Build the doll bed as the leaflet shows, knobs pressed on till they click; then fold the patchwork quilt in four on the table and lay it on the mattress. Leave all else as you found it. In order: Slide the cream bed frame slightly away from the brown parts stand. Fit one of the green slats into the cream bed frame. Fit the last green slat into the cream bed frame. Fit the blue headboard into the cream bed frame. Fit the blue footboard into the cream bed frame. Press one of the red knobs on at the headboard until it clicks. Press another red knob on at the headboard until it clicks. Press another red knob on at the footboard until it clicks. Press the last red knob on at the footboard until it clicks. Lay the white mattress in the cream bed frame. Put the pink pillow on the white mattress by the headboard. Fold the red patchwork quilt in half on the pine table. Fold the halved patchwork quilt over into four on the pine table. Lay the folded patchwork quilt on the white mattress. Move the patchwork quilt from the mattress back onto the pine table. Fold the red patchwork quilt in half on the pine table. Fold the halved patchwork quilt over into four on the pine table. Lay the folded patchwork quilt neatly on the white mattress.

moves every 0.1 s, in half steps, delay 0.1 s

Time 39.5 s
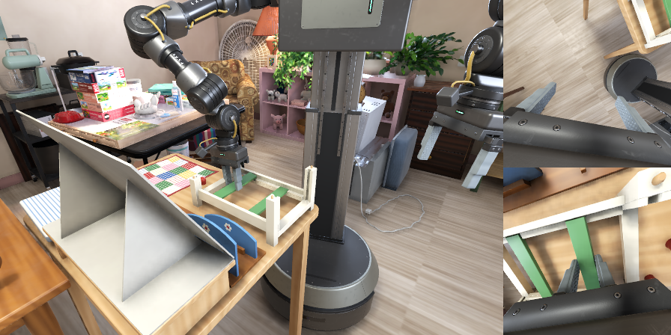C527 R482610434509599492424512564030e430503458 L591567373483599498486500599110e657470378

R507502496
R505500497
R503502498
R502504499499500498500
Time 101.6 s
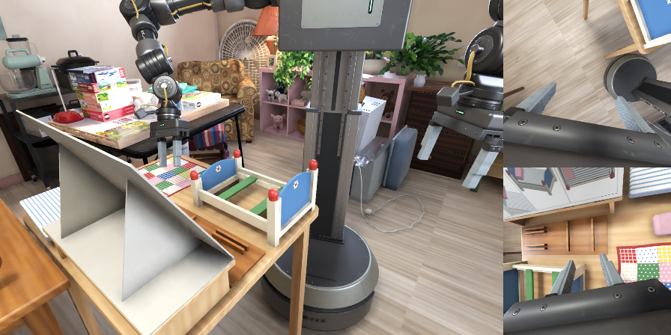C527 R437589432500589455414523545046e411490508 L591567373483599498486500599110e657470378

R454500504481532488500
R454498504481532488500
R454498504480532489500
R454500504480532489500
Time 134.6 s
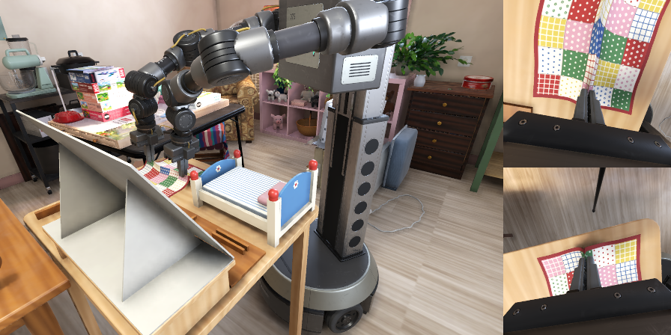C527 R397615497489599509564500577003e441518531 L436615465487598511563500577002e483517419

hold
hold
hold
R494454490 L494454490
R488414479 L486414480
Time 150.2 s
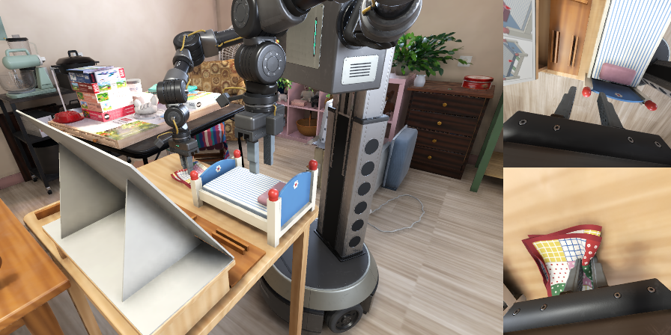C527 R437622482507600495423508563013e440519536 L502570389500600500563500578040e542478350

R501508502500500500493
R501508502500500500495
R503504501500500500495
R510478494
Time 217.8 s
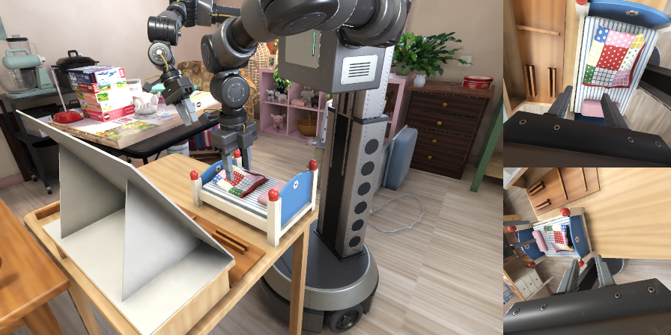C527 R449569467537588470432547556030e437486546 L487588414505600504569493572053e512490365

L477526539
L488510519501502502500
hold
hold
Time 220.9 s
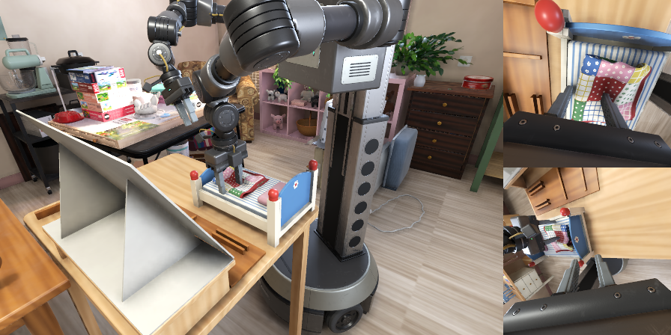C527 R449569467536588471432547556030e437485546 L481603424505600505572493569053e502502375

hold
L505504504502500499497
hold
hold
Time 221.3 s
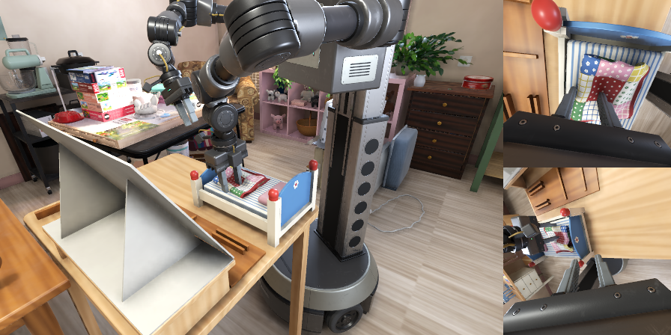C527 R449569467536588471432547556030e437485546 L482603424507599507571490569040e503502374

hold
L507504508504500495490
L511504510507500491500
hold
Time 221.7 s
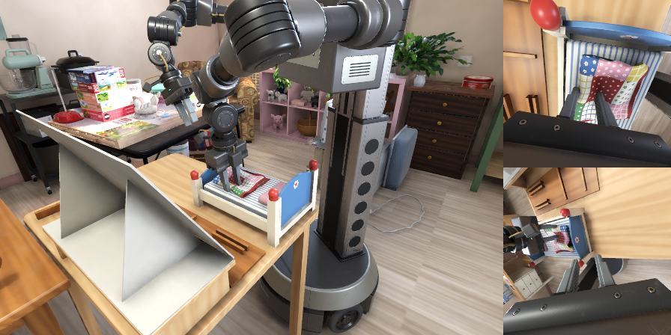C527 R449569467536588471432547556030e437485546 L482603425508599508571488569030e503503374

hold
L505504504
hold
L505504504503500498490
L509502507
L510500508
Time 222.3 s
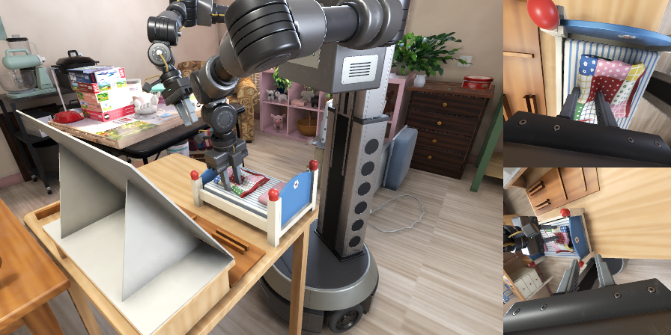C527 R449569467536588471432547556030e437485546 L482603425510599510571486569030e503503374

L507498508502500496497
hold
hold
hold
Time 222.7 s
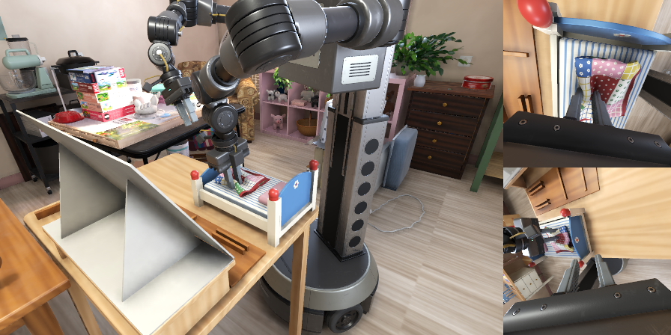C527 R449569467536588471432547556030e438485546 L484603426512599511570484569018e503503374

hold
hold
L504500502506500494491
L507498508512500488491
L506498506510500489491
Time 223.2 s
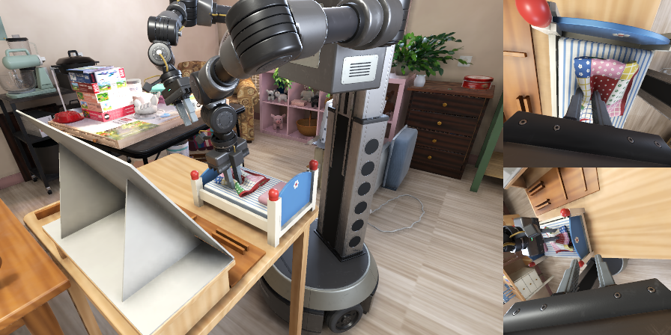C527 R449569467536588471432547556030e438485546 L484603427514598514570480569018e503503374

L504500502504500495494
L503500501502500499495
hold
L500502500
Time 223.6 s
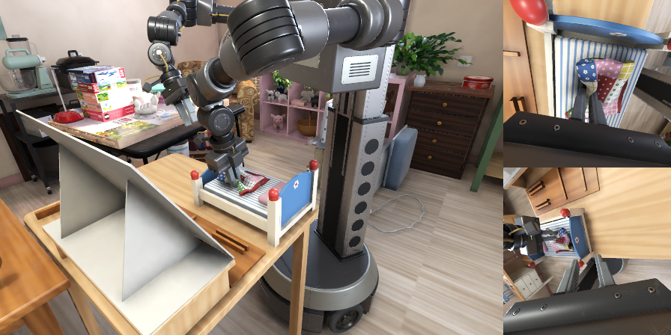C527 R449569467536588471432547556030e437485546 L485603427517597517569476568008e504504373

L500502500
hold
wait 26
L501482502
L503464505
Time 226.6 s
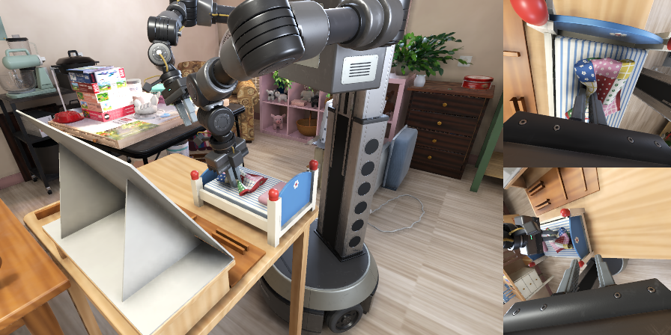C527 R449569467536588471432547556030e437485546 L485603427517597517569475568008e504504373

L508448514502498499500
L514448520501496497500e500464500
L510464513
hold
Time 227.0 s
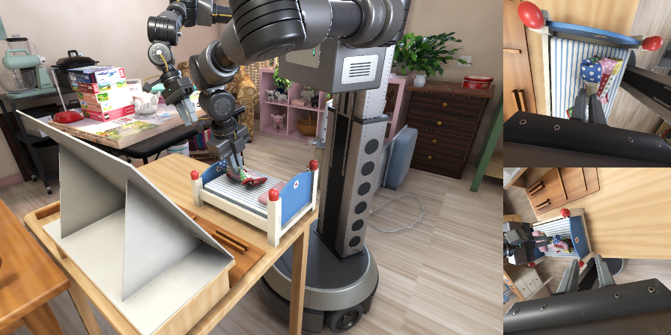C527 R449569467536588471432547556030e437485546 L486594429518597518568475569007e505498372

L501498502502500499500
hold
hold
hold
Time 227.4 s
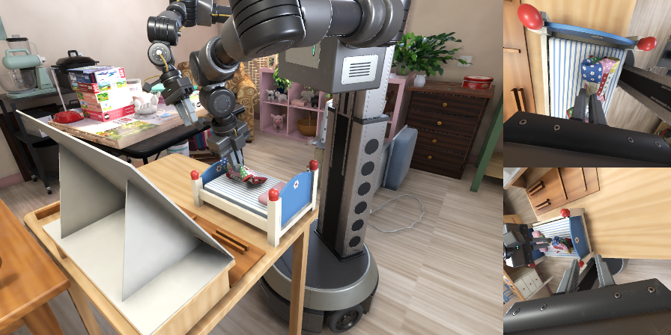C527 R449569467536588471432547556030e438485546 L487592430518597518568474569007e505497372

L508472509502498499500
L516442519502496496500
L524428530504494495500
L533432536506494494500
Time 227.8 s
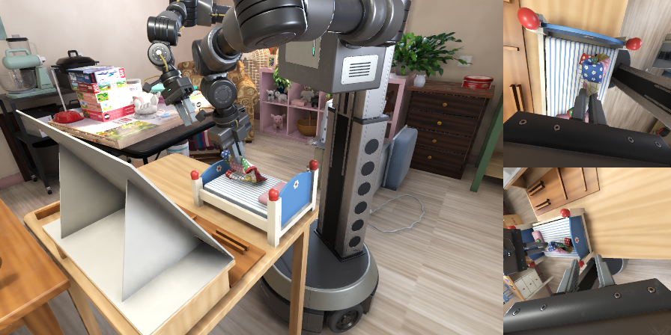C527 R449569467537588471432547556030e437485546 L488587432519596520567473570007e505494372

L537446543508494493500
L539460547508492493500e500482504
L534478543508492493500
L527490530506494494500
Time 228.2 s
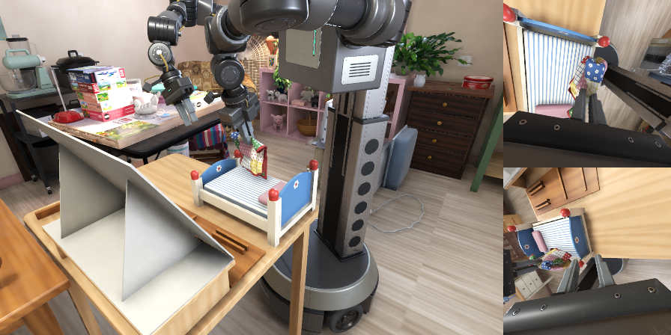C527 R449569467536588471432547556030e438486546 L496575442521594526561467572007e506489371

L516498519
hold
hold
hold
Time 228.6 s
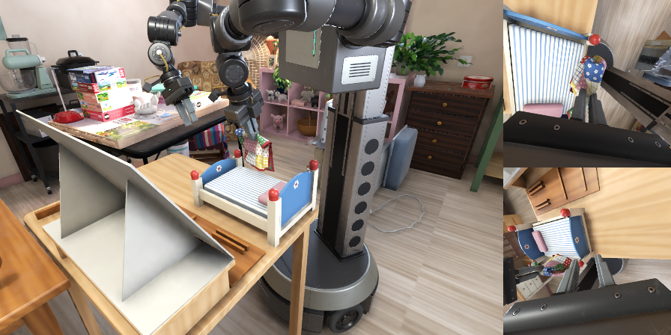C527 R449569467536588471432547556030e437486546 L499574445523593528559464572007e506489372

hold
hold
hold
hold
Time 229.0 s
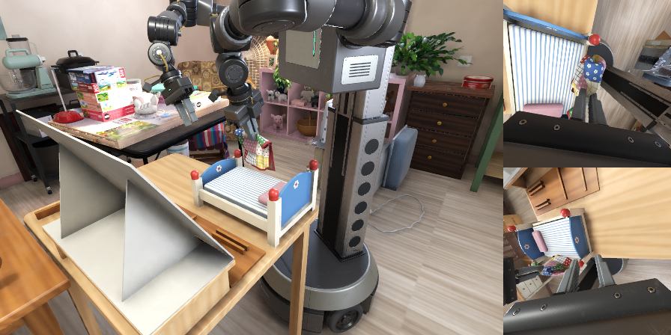C527 R449569467536588471432547556030e437486546 L499574445523593528559464572007e506489372

hold
L512506509502500499500
L520514518
L521520520502500496500
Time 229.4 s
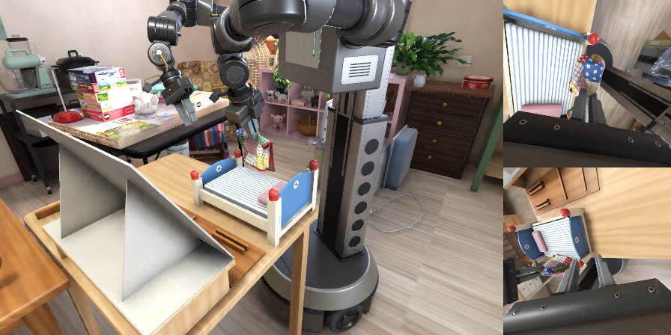C527 R449569467536588471432547556030e437486546 L500575446523593529559463572007e506490372

L514522515504500495500
L501524502505498497500
L490524487503498498500
L480524474503500498500
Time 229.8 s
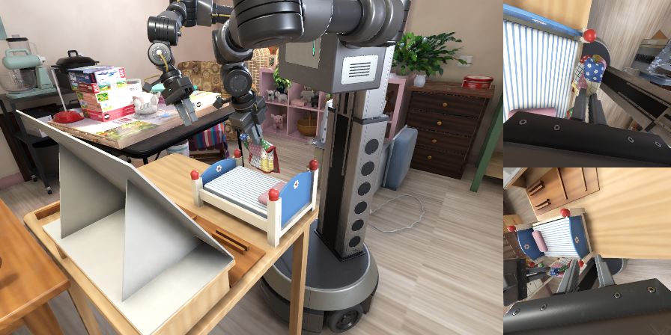C527 R449569467536588471432547556030e437486546 L502580448525592531557460571007e505495372

L474524467505500497500
L468528461
L467530459502500496500
L467532459502500496500e504510495
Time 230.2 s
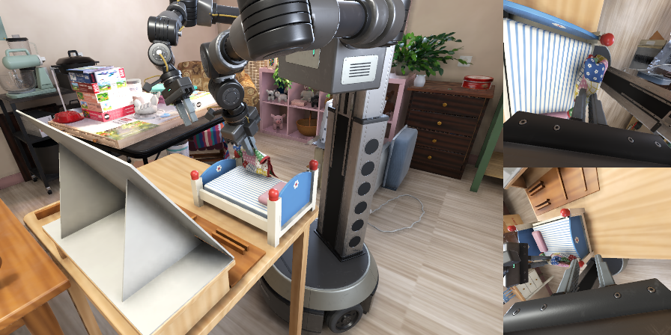C527 R449569467536588471432547556030e437486546 L496585441527590534557457570007e508498369

L468536461503500498500
L470538464503500498500
L473540465503500498500
L475538469
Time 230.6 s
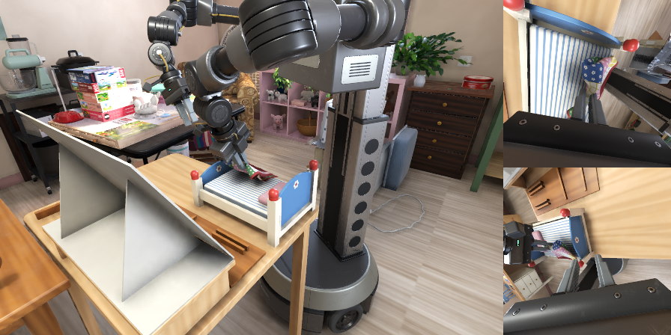C527 R449569467536588471432547556030e437485546 L490592434529589536556454569007e508502368

L477536472
L481528479
L486520485
L492512491
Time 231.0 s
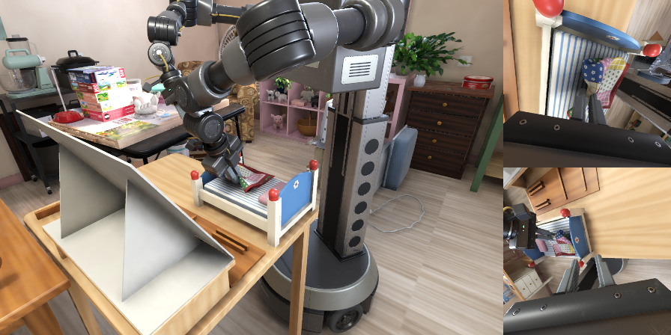C527 R449569467536588471432547556030e437485546 L485599427530588537556453568007e508505369

L495506496
hold
hold
L500500500
hold
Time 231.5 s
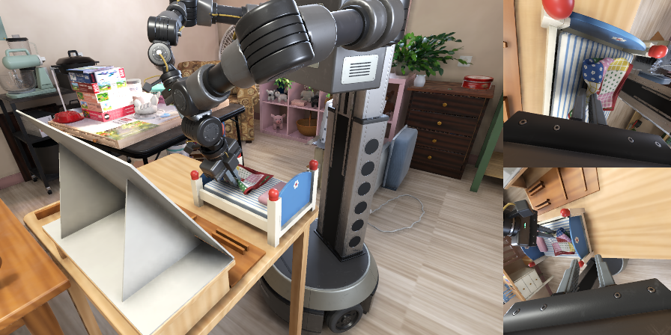C527 R449569467536588471432547556030e437485546 L484600427529588536556453569007e507506370

L499500498500500500523
L500496500
L500492500
L498490497
L496488493
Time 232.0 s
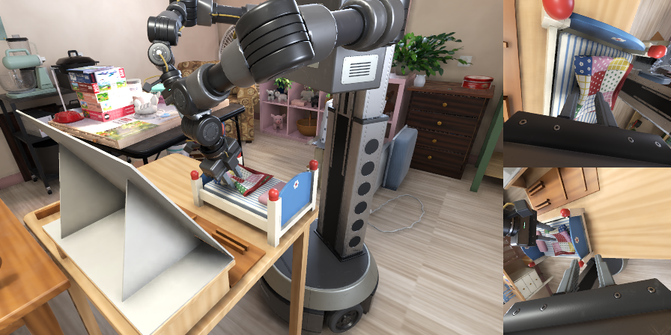C527 R449569467536588471432547556030e437485546 L484600426529588536556453569030e507506369

L491474489
L489458485
L491438477497500502500e509448488
L502424471492500507500
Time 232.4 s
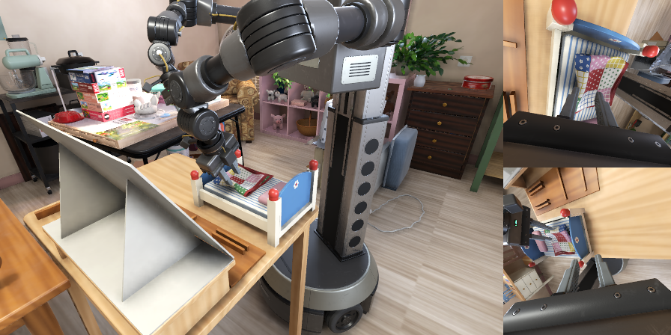C527 R449569467536588471432547556030e437485546 L483596425529588537556453569030e508502369

L516412460484500512500
L530408452478500518500
L539404447475500521500
L540408449473500521500e562418471
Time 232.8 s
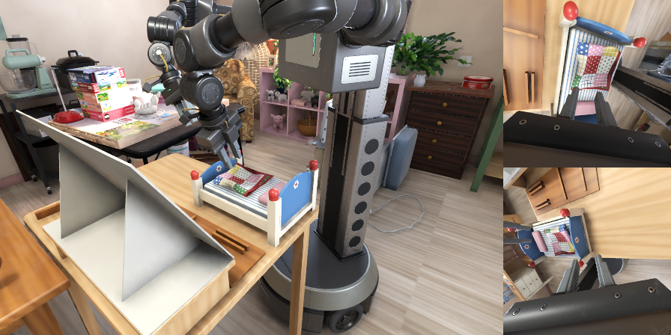C527 R449569467537588471432547556030e437485546 L484580418524593529558462572030e515488363

L533422457478500518500e551430484
L522444471484502512500
L512470486491502505500
hold
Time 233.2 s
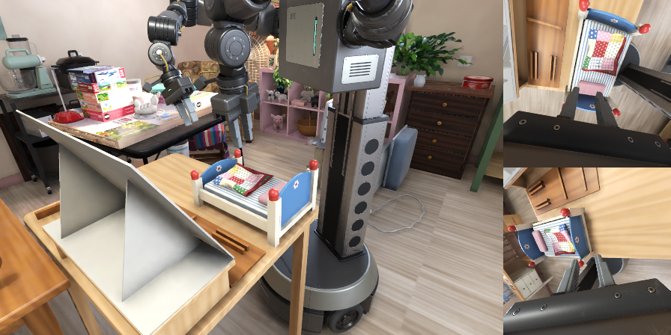C527 R449569467536588471432547556030e437485546 L492562408509599512562485577030e527475358

hold
hold
L512522516498500501493
L523546535495500503500
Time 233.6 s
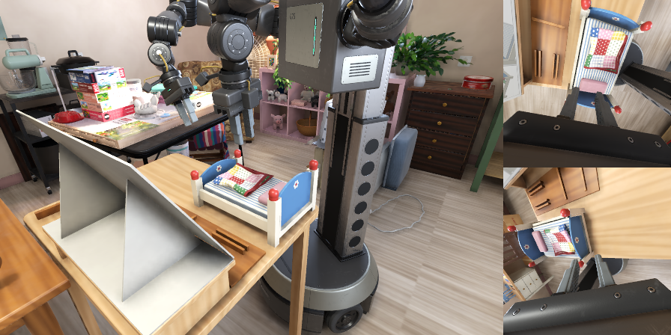C527 R449569467536588471432547556030e437485546 L493561407509599511563486577030e527473358

L534568550494500506500
L538576557494500506500
L540580560494500506500
L540580560492500507500e427556550
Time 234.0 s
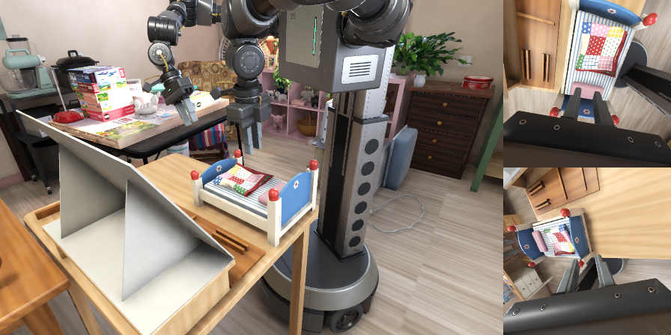C527 R449569467536588471432547556030e437485546 L499573416506600507563491577023e519481361

L542582559492500507500e423560562
L541578557494500506500e426568571
L532560546496500505500e444562558
L519538528
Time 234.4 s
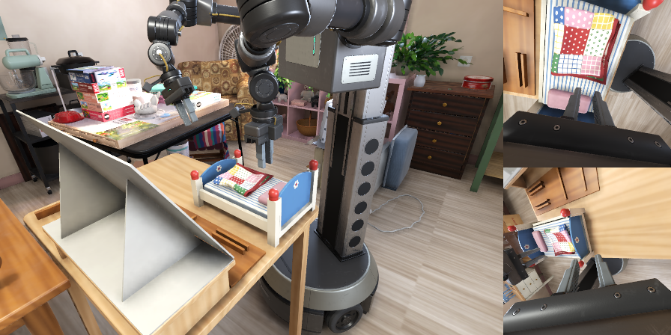C527 R449569467536588471432547556030e437485546 L506588427502600502563497577023e504494373

L509516511498500501500
L504506502
hold
hold
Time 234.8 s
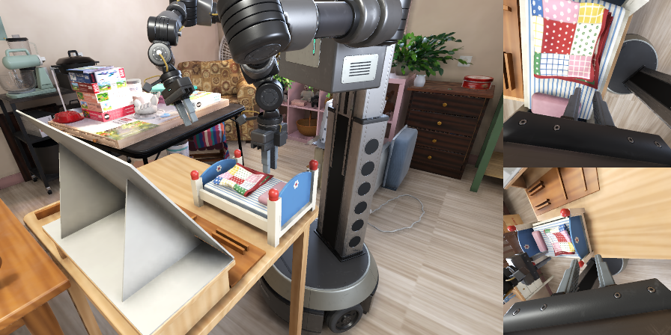C527 R449569467536588471432547556030e437485546 L509595432500600500563500578023e499499378

L501518502
L499538503
L501542502
L500534500
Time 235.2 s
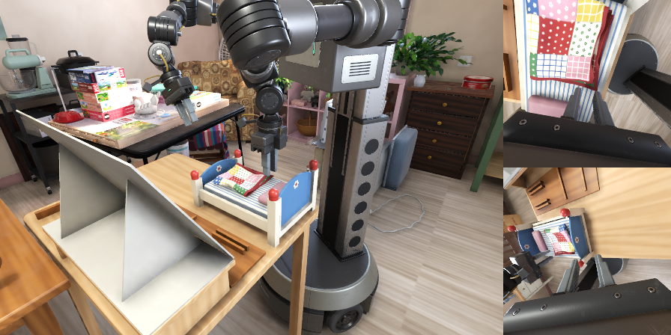C527 R449569467536588471432547556030e437485546 L509597432501600500563500578023e499503379

L500524500
L500516500
L500508500
hold
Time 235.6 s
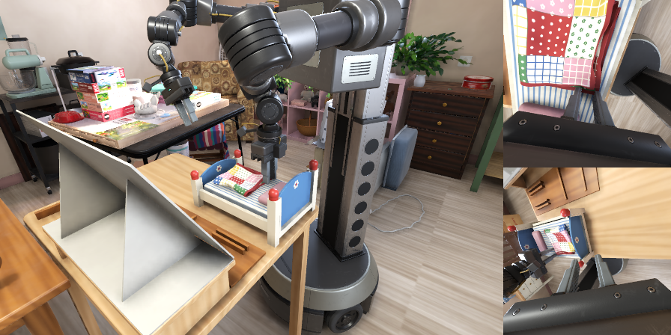C527 R449569467536588471432547556030e437485546 L509604433501600500563500578023e500509378

hold
L502504499500500500490
L502504499500500500490
L502504499500500500490
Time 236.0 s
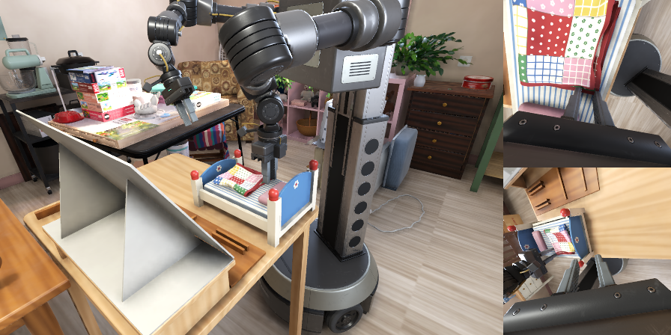C527 R449569467536588471432547556030e437485546 L509604433500600500563500578023e500509378

L502504499502500499490
L502502499501500497494
L502504499499500498494
L503504501500500500495
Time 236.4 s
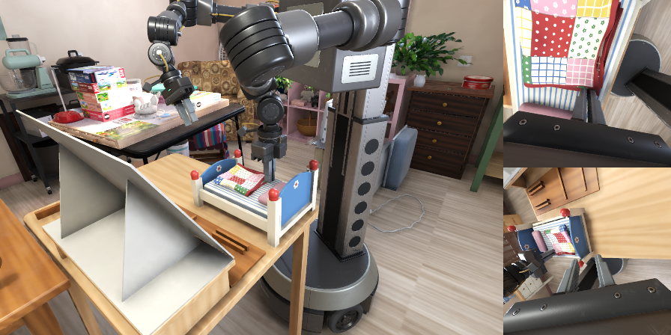C527 R449569467536588471432547556030e437485546 L509604432500600500563500578005e500509378

L502500499
L500486500498500497500
L497468499495500491500
L489454502493500492500
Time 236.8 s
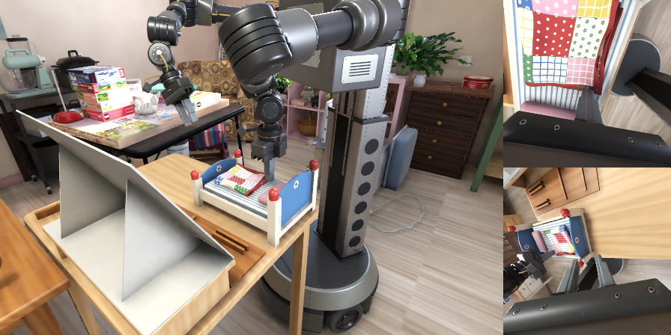C527 R449569467536588471432547556030e437485546 L509603432500600500563500578000e500508378

L485452502493500492500
L489470502
hold
hold
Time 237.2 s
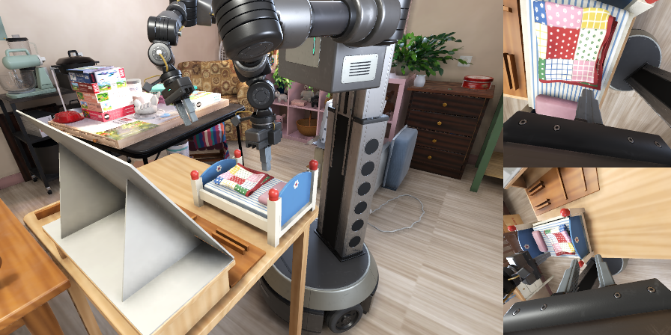C527 R449569467536588471432547556030e437485546 L507594432505600496563500578000e497499382

hold
hold
hold
L515504510502500508540
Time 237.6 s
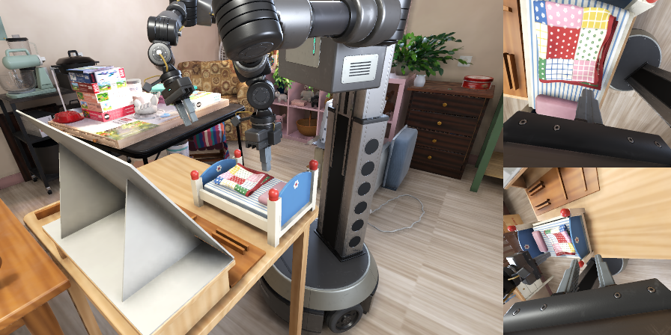C527 R449569467536588471432547556030e437485546 L507594432505600496563500578000e497499382

L528510516504500514540
L524518514504500511539
L510524506e495524507
L503532501e501526502
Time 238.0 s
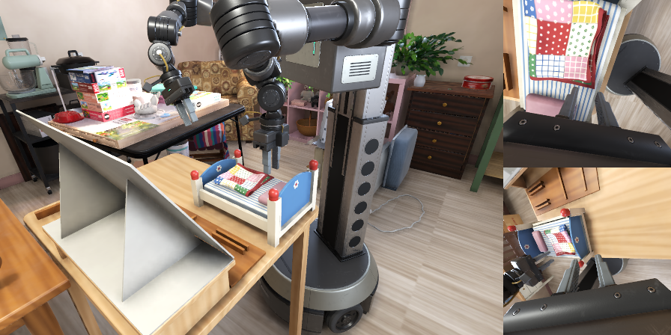C527 R449569467536588471432547556030e437485546 L510597435499600498563503578039e496502384

L500534500500500500500e503532501
L497526499
L502522499
L500510500
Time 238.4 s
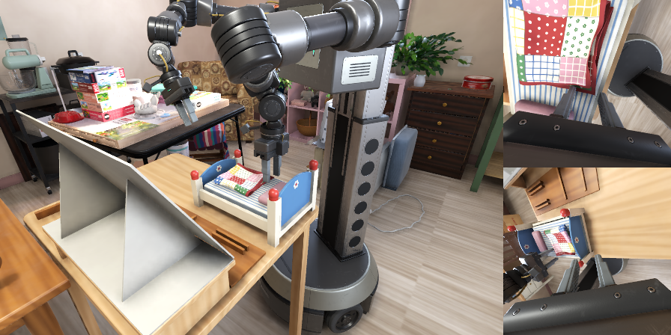C527 R449569467536588471432547556030e437486546 L510603435499600498563503578042e496508383

hold
hold
hold
L499502498500500500480
L495502491
